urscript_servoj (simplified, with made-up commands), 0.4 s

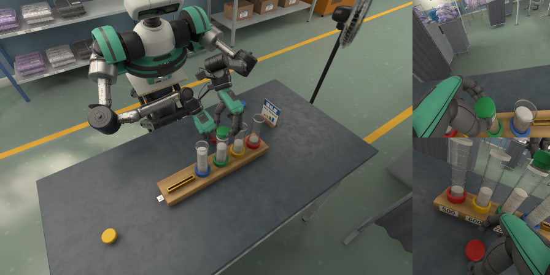R joints 68 28 -74 116 30 -81 91, 475 51 50, 1 33 -94, 100 -7 -1, 63, tips 15 7 124, 23 86 125, 6 86 125, -10 40 66, -21 39 60. L joints 80 20 -54 96 38 -93 82, 602 -1 221, 13 -36 -92, -95 -32 -1, 37, tips 15 -20 124, 25 -73 125, 6 -72 125, -10 -43 56, -22 -42 51. Torso joints 218. Base. Camera 1017 -330 786, -56 35 -75, 53 85 0
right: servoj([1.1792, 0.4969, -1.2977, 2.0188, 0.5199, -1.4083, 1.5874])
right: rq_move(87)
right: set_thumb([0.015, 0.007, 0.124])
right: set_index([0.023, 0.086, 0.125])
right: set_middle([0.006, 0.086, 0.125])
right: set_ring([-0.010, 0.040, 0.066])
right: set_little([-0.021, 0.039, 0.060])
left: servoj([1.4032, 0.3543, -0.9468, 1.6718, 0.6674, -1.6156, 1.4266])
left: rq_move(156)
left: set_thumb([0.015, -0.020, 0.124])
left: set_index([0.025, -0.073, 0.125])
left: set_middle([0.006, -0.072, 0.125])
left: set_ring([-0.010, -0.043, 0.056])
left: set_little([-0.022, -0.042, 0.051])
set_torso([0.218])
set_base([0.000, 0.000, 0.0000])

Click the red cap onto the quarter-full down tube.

right: servoj([1.1616, 0.4971, -1.3096, 2.0075, 0.4966, -1.3889, 1.5902])
right: rq_move(86)
right: set_index([0.023, 0.085, 0.125])
right: set_middle([0.006, 0.085, 0.125])
left: servoj([1.3815, 0.3629, -0.9539, 1.6824, 0.6548, -1.6010, 1.4318])
left: rq_move(195)
left: set_thumb([0.019, -0.057, 0.111])
left: set_index([0.022, -0.053, 0.120])
left: set_middle([0.006, -0.053, 0.118])
left: set_ring([-0.011, -0.043, 0.055])
left: set_little([-0.021, -0.041, 0.051])
set_base([0.000, 0.000, -0.0001])
